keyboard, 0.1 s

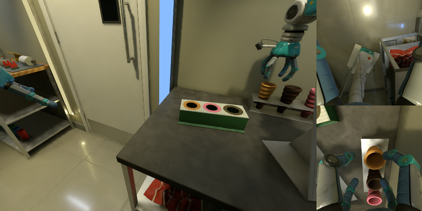R 478 186 543, 0 100 0, 94 0 34, 70, tips 0 -42 123, 41 0 123, 0 41 123, -41 0 123. L -360 194 266, 0 100 0, -18 0 98, 126, tips 0 105 99, 104 0 100, 0 -104 100, -104 0 101. Base. Head -30 32. Camera 360, 0 52 85, 100 0 0

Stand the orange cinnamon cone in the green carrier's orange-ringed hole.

R> d3 f6 w3
